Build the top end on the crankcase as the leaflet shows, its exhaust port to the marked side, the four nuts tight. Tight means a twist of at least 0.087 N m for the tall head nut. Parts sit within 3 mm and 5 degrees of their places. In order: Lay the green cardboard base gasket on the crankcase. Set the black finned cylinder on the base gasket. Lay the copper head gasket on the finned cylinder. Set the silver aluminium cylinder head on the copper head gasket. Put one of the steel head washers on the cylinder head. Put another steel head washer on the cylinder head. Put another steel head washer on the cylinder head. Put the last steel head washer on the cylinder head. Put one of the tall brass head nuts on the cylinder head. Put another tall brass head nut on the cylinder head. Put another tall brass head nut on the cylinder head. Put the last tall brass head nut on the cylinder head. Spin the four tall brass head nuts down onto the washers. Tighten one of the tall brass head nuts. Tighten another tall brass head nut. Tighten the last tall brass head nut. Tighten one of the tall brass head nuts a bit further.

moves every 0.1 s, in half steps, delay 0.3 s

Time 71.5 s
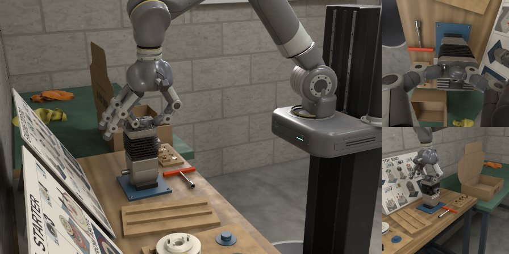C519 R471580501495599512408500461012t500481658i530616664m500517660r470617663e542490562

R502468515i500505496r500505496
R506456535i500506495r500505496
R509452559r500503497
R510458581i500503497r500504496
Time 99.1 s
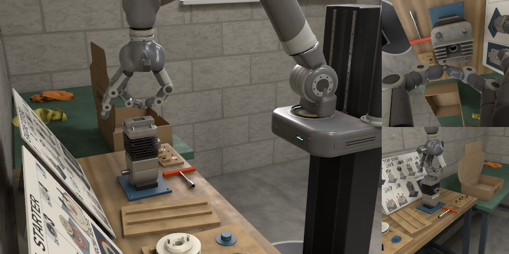C519 R465570506495599512403498476005t500484658i530600674m500513660r470600674e545488558

R492518479502488501500
R496512492502494501500t500502499i500501500m500496498
Rt500501499i500504498m500497498r500503498
R500500500i500506497r500506496
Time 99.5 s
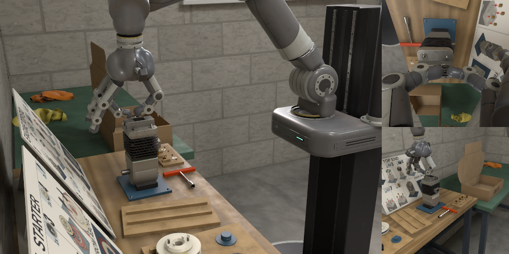C519 R461573496494599515408500462005t500484658i530600673m500513660r470600674e539494551

Ri500507496r500507496
Rm500498499r500506497
R500502500
R499506502i500503498r500502499
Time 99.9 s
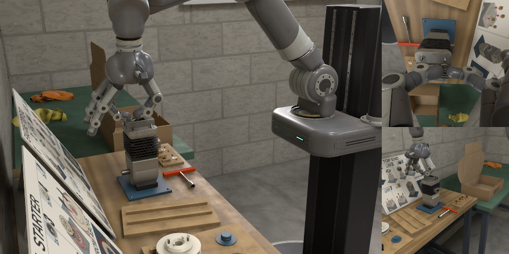C519 R461574496494599515408500461005t500484658i530606671m500512660r470605671e538494551

R499514502
R499518502502500501500
R500518500
R500518500
